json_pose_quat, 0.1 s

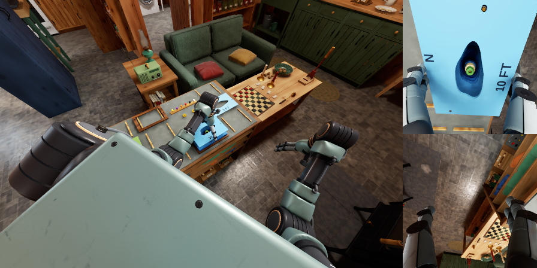R 544 -196 176, 16 0 -99, 0 100 0, 126, tips 0 -75 146, 12 74 147, -12 74 147. L 512 248 81, 0 0 -100, -41 -91 0, 126, tips 0 83 141, 12 -82 142, -12 -82 142. Base. Head 32 58. Camera 112 37 757, 45 28 -85, 53 -85 0
{"right": {"position": [0.544, -0.196, 0.176], "rotation": [0.078, 0.000, 0.997, 0.001], "gripper": 0.126, "thumb": [0.000, -0.075, 0.146], "index": [0.012, 0.074, 0.147], "middle": [-0.012, 0.074, 0.147]}, "left": {"position": [0.512, 0.248, 0.081], "rotation": [0.001, -0.978, 0.207, 0.001], "gripper": 0.126, "thumb": [0.000, 0.083, 0.141], "index": [0.012, -0.082, 0.142], "middle": [-0.012, -0.082, 0.142]}, "base": [0.000, 0.000, 0.000], "head": [0.560, 1.014]}

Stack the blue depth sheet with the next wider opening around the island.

{"left": {"position": [0.512, 0.248, 0.077], "thumb": [0.000, 0.074, 0.145], "index": [0.012, -0.075, 0.145], "middle": [-0.012, -0.074, 0.146]}}
